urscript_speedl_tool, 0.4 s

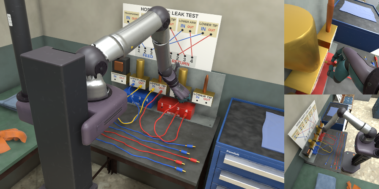R 259 683 1236, 4 91 42, 87 17 -47, 3, tips 18 34 106, 18 58 108, 6 45 63, -10 43 56, -22 41 51. Base. Camera 802, 2 47 88, 100 -5 0

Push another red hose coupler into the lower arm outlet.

speedl(in_tool([0.028, -0.004, 0.009, -0.02, 0.17, 0.05]), a=5)
rq_move(255)
set_thumb([0.001, 0.006, -0.006])
set_index([0.004, -0.007, -0.008])
set_middle([0.000, 0.000, 0.000])
set_ring([0.000, 0.000, 0.000])
set_little([0.000, 0.000, 0.000])
set_base([-0.001, 0.000, 0.000])
